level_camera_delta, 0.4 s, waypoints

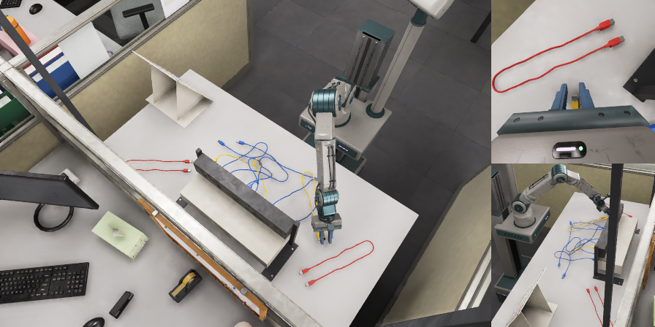R 278 1393 392, 6 85 -52, -99 1 -10, 22. Base. Camera 1431, -3 88 48, 100 4 0

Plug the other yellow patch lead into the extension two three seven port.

R499502500500500500500 B500500500
